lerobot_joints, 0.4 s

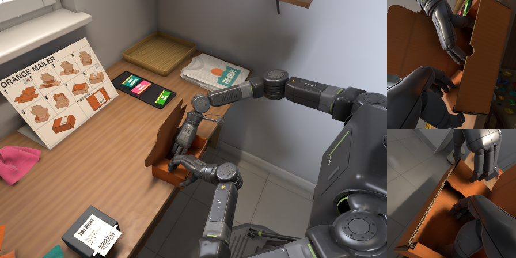R joints 73 23 -92 63 112 -51 -68, 534 -43 18, 9 1 -100, -5 100 1, 63, tips 15 8 124, 21 86 125, 4 86 125, -12 86 122, -26 84 111. L joints 50 34 -80 115 -6 -77 44, 485 94 67, 50 34 -80, -80 53 -27, 53, tips 15 -11 124, 21 -80 126, 3 -79 126, -12 -74 121, -28 -72 109. Torso joints 346. Base. Camera 271 552 856, 25 -64 -73, -88 -47 10
{"right_j1.pos": 73.1, "right_j2.pos": 22.7, "right_j3.pos": -91.8, "right_j4.pos": 63.4, "right_j5.pos": 112.2, "right_j6.pos": -51.0, "right_j7.pos": -68.0, "right_grip.pos": 65, "right_thumb_x.pos": 14.9, "right_thumb_y.pos": 8.0, "right_thumb_z.pos": 124.2, "right_index_x.pos": 21.0, "right_index_y.pos": 85.7, "right_index_z.pos": 125.4, "right_middle_x.pos": 4.2, "right_middle_y.pos": 85.5, "right_middle_z.pos": 125.1, "right_ring_x.pos": -12.3, "right_ring_y.pos": 86.1, "right_ring_z.pos": 121.6, "right_little_x.pos": -26.2, "right_little_y.pos": 84.1, "right_little_z.pos": 110.6, "left_j1.pos": 50.0, "left_j2.pos": 33.8, "left_j3.pos": -79.9, "left_j4.pos": 115.3, "left_j5.pos": -6.2, "left_j6.pos": -77.2, "left_j7.pos": 43.7, "left_grip.pos": 55, "left_thumb_x.pos": 15.0, "left_thumb_y.pos": -11.4, "left_thumb_z.pos": 124.4, "left_index_x.pos": 20.6, "left_index_y.pos": -80.1, "left_index_z.pos": 125.5, "left_middle_x.pos": 3.0, "left_middle_y.pos": -79.0, "left_middle_z.pos": 126.0, "left_ring_x.pos": -12.4, "left_ring_y.pos": -73.8, "left_ring_z.pos": 121.2, "left_little_x.pos": -27.9, "left_little_y.pos": -72.4, "left_little_z.pos": 109.1, "t1.pos": 345.9, "forward.pos": 0.0, "left.pos": 0.0, "turn_left.pos": 0.0}

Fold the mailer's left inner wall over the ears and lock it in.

{"right_j1.pos": 72.6, "right_j2.pos": 22.6, "right_j3.pos": -92.2, "right_j4.pos": 63.0, "right_j5.pos": 111.9, "right_j6.pos": -50.9, "right_j7.pos": -68.2, "right_grip.pos": 63, "right_thumb_x.pos": 17.2, "right_thumb_y.pos": 9.1, "right_thumb_z.pos": 125.1, "right_index_x.pos": 21.1, "right_index_y.pos": 83.1, "right_index_z.pos": 126.0, "right_middle_x.pos": 4.2, "right_middle_y.pos": 85.5, "right_middle_z.pos": 125.0, "right_ring_x.pos": -12.1, "right_ring_y.pos": 86.4, "right_ring_z.pos": 121.6, "right_little_x.pos": -27.2, "right_little_y.pos": 86.6, "right_little_z.pos": 109.5, "left_j1.pos": 55.8, "left_j2.pos": 43.1, "left_j3.pos": -80.5, "left_j4.pos": 113.9, "left_j5.pos": 13.4, "left_j6.pos": -53.8, "left_j7.pos": 33.8, "left_grip.pos": 45, "left_thumb_x.pos": 15.0, "left_thumb_y.pos": -18.9, "left_thumb_z.pos": 124.4, "left_index_x.pos": 20.6, "left_index_y.pos": -77.3, "left_index_z.pos": 125.6, "left_middle_x.pos": 4.1, "left_middle_y.pos": -75.9, "left_middle_z.pos": 125.2, "left_ring_x.pos": -12.4, "left_ring_y.pos": -73.9, "left_ring_z.pos": 121.2, "left_little_x.pos": -27.9, "left_little_y.pos": -76.6, "left_little_z.pos": 109.0, "t1.pos": 345.5, "forward.pos": -0.1, "left.pos": 0.1, "turn_left.pos": 0.0}
